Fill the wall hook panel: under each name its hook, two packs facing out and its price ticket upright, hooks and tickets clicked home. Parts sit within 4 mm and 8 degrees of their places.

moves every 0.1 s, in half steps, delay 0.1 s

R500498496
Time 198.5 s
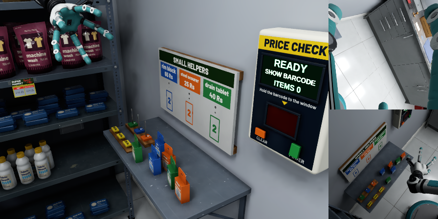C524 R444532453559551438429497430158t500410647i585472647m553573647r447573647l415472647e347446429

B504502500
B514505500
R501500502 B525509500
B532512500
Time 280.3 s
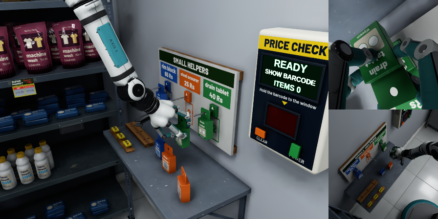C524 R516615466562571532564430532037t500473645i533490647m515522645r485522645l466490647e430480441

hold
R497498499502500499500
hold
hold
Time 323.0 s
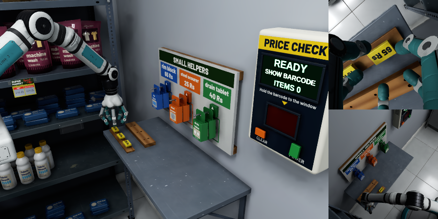C524 R436651561500600500588500547063t500460646i538488647m524532647r477532646l462488646e390525495

hold
R499498498
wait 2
R499506498
R499518498499500498500
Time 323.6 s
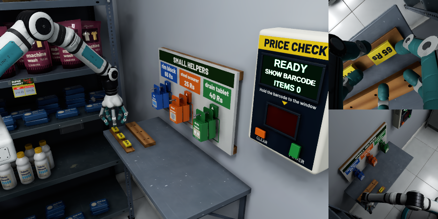C524 R436651561500600500588500547063t500460646i538488647m524532647r477532646l462488646e390525495

R499532498
R499544498i499500500m499500500
R499542498t500503500i496501500m497497500r502497500l503501500
R501528497t500505500r502496500l504501500
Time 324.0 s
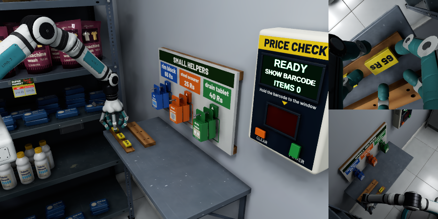C524 R436659561500600499588500547063t500460646i537488647m523532647r477532646l462488646e391529497

R501512497t500502500i499500500m499499500r501499500l501500500
R498504496t500504499i493503498m496494498r504494498l507502498
Rt500501500i499501500m499499500r501499500l501501500
Rt500504499i495502498m497495498r503496499l505502499
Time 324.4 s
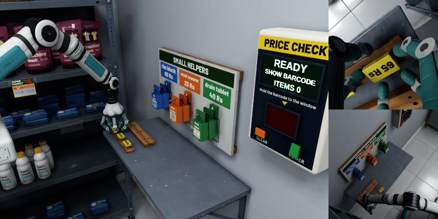C524 R436662561501600500588500547053t500465646i532489646m520528646r480528646l467489646e392532498

Rt500508498i490503497m494492497r506492497l509503497
Rt500502501i498500501m499499501r501499501l501500501
Rt500503501i503499501m499498501r501498501l497499501
Rt500504501i504498501m498497502r501498502
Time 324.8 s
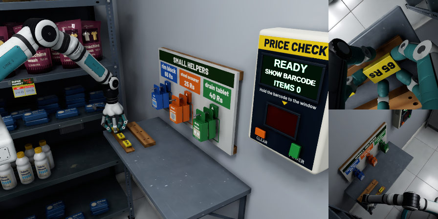C524 R436662561501600500588500547043t500470646i529491646m517523645r483524645l469490646e392532498

Rt500508501m495493501r504494501
Rt500502499i497501499m499499499r501498499l504501499
Rt500507497i485505496m494492495r506491495l515504496
Rt500502500i499500500m499498500r501499500l501500500
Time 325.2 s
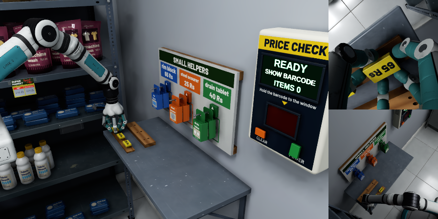C524 R436662561501600500588500547034t500475646i531490646m514519646r485520646l469490646e392532498

Rt500502501i503499501m501501502r501499502l498499501
Rt500501499i495501498m499498499r501499500l505502498
Rt500507495i486504494m493490493r506491494l515505493
Rt500511493i481506491m490486490r509487490l520506491
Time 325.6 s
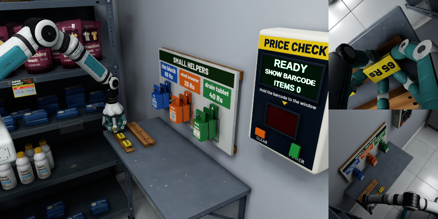C524 R436662561501600500588500547030t500477646i529491646m513518646r487518646l470491646e392531498

Rt500508496i486504494m494491494r506491494l515504494
Rm495492496r505492496
Rt500510495i484505493m495490495r505491495l517504493
Rt500511495i482505492m494489494r506490494l518504492
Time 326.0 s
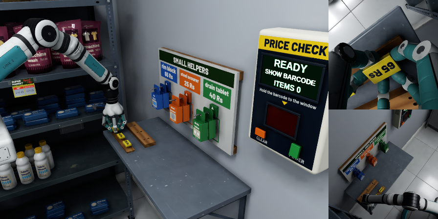C524 R436662561500600500588500547026t500477645i528491645m511517644r489517644l471491645e392532498

Rt500511494m494488493r506489493l519505492
R501490497t500511494
R501480497t500512494i481505491m493488493r506488493l520505491
R503464497507500497500m493487493
R506452493516500493500i480506491l521505491
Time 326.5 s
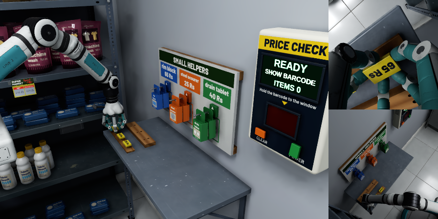C524 R436660561501600500588499547025t500478645i528491645m511517644r489517644l471491645e391528497

R512446488523500488500t500513493
R520446485528500484500l521504490
R526450484529502481500
R528452484528502479500
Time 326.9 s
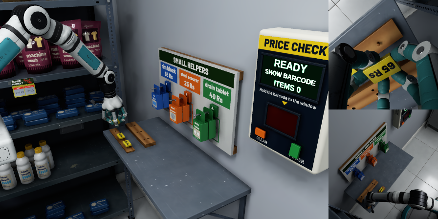C524 R439650560509598516587484546025t500478645i528492645m511517644r489517644l471491646e389518490

R528456484527502477500
R528458484526502474500i479504490m495486492
R526462484523502473500
R524466485520502476500
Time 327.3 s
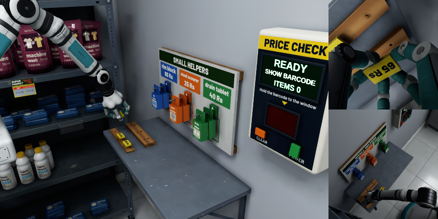C524 R446640557527590535583460539025t500478645i528492645m511517644r489517644l472491645e386509481

R522468486519502479500m495487493r505488494
R526468484517502475500
R530464483518504470500
R531464482519504468500
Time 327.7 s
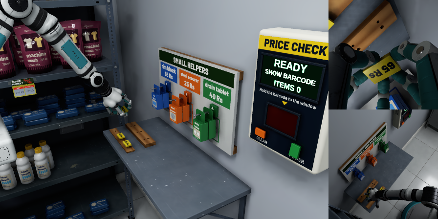C524 R452633555543577547574440530025t500478645i528491645m511516644r489517644l471491645e384505477

R530464483519504468500
R529464485516506467500
R529464485513506466500
R529466485511506465500t500514492m496487493r504488494l522504489
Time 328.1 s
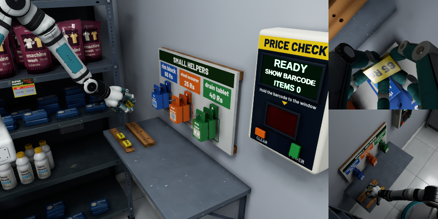C524 R459624552561557555558421519025t500478645i528491645m511516644r489517644l471491645e383504475

R529466487509508466500
R532464488509508466500
R532464488509510466500
R532466488509510466500
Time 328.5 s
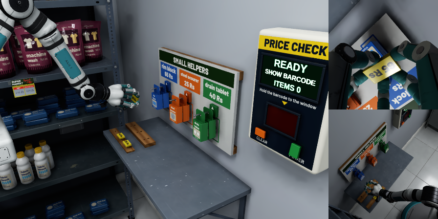C524 R467615550578532554533406509025t500478645i528491645m511517644r489517644l472491645e386507478

R533466490507510466500
R531472491506512469500i479505489m496487494r503488494l522503489
R528476494506512473500
R521484498505508481500
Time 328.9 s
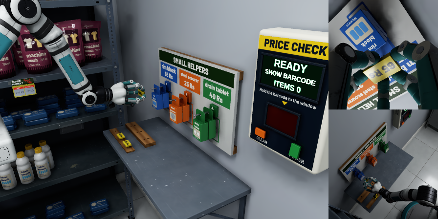C524 R474609548586512549512401503025t500478645i528491645m511517644r488517644l472491645e389511481

R514492498502504488500
R508496499
R502496499501500497500t500515491i478505489m497487494r503489495
hold
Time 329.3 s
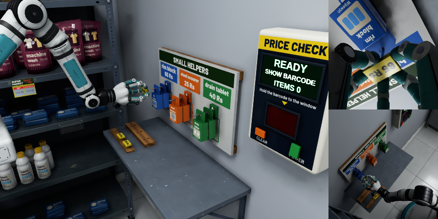C524 R478606548589503546503400501026t500478645i528491645m511517645r488516644l472491645e391514484

hold
R505498498503500497500
R511500500504498494500
R512500502
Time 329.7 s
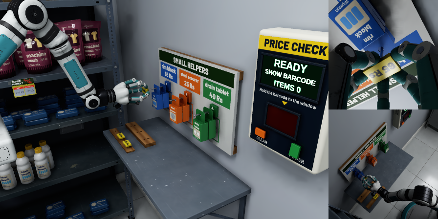C524 R479606548589500546500400500026t500478644i528492645m512517645r488517644l472491645e392516485

R512498502
R510496502
R510498502
R509498500
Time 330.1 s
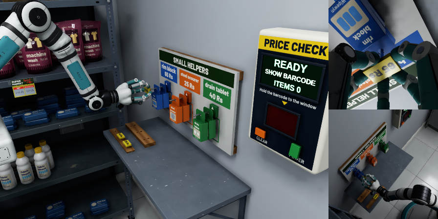C524 R481606550588499547499400499026t500478644i528492645m512517645r488517644l472491645e393517485

R506498499
R503498501
hold
hold
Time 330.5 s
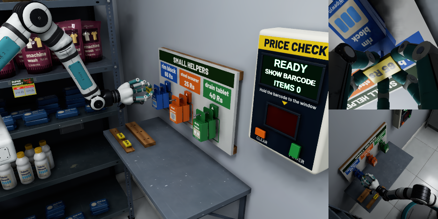C524 R482606550588499547499400499026t500478644i528492645m512517645r488517644l472491645e394517485

hold
Rt500515491i477504488m498487494r502489495l522504489
hold
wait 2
R503498501501500497500
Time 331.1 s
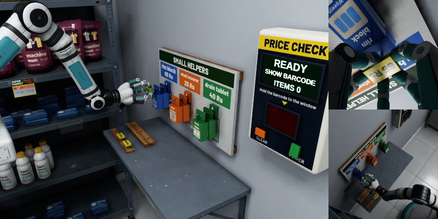C524 R482606550589499547499400499026t500479644i527492645m512517645r488517645l471492645e394517485

R505498502500500496500
R504498500
Rt500512494i483503492m498491496r502492497l518502492
Rt500504498i494501498m499497499r501497499l506501498
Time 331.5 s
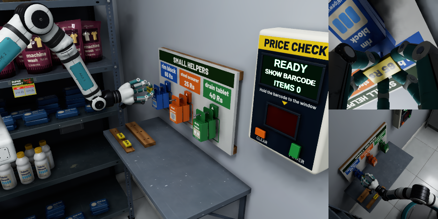C524 R483606551589497546497400499026t500479644i527492645m512517645r488517645l471492645e394519485

Rt500499500i500500501m501500500r499500500l500500501
Ri501500500m501500500l499500500
Rt500499500m501500500r499500500
Ri501500499m501500499r499501499l500500499
Rt500498499i502499499m502502499r498502499l498499499
